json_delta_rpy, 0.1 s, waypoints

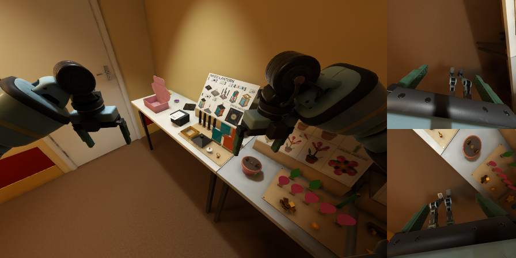R 408 -221 1106, 0 0 -100, 0 -100 0, 110. L 522 233 1081, 0 0 -100, 0 -100 0, 110. Base. Camera 171 -10 1381, 79 -9 -61, -12 -99 0

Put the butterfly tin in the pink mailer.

{"right": {"position": {"x": 1.0, "y": -1.0, "z": 0.6}, "rotation": {"roll": -0.2, "pitch": 0.1, "yaw": 0.0}}, "left": {"position": {"x": 0.7, "y": -0.4, "z": 0.0}}, "base": {"forward": 19.2, "left": 22.8, "turn_left": -1.3}}
